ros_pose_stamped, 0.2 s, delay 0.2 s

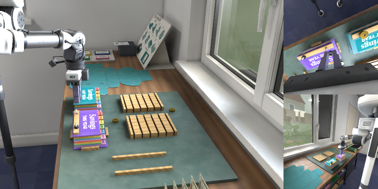R 480 -146 134, 0 0 -100, 17 99 0, 15. Base. Camera 521 -1247 627, 17 90 -40, 98 -17 2
pose: {position: {x: 0.4803, y: -0.1458, z: 0.1341}, orientation: {x: 0.085, y: 0.996, z: 0.002, w: 0.000}}
gripper: {position: 0.0149}
base: {forward: 0.0000, left: 0.0000, turn_left: 0.000}

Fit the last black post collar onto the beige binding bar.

pose: {position: {x: 0.4713, y: -0.1625, z: 0.1254}, orientation: {x: 0.085, y: 0.996, z: 0.001, w: -0.001}}
gripper: {position: 0.0000}
base: {forward: 0.0000, left: -0.0002, turn_left: 0.000}
